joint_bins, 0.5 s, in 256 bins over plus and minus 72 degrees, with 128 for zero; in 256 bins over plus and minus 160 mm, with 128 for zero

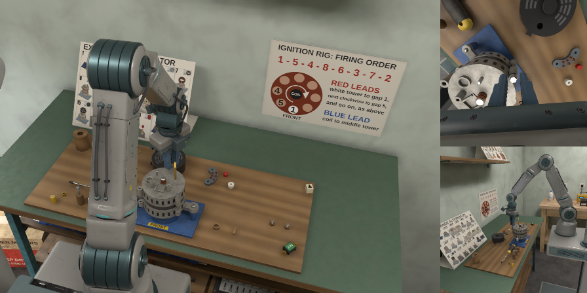R joints -10 21 -7 120 4 40 -61, 480 30 163, 0 0 -100, 88 -48 0, 19. Torso joints 589. Base. Camera -416 -314 1087, 73 17 -67, 26 -96 4

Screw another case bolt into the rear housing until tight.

136 128 137 127 123 129 76 44 128 128 128 128
